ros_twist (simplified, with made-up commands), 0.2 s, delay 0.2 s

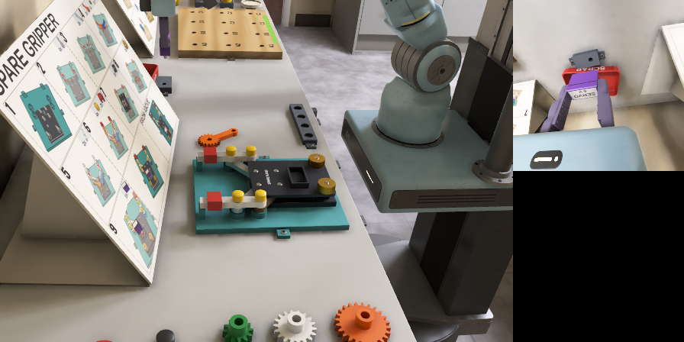R 613 17 965, 0 0 -100, 0 100 0, 39. Camera 583 1030 1337, -14 -82 -55, -99 12 7

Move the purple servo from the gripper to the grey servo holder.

twist: {linear: {x: -0.002, y: -0.003, z: -0.072}, angular: {x: 0.00, y: 0.00, z: 0.00}}
gripper: {position: 0.029}
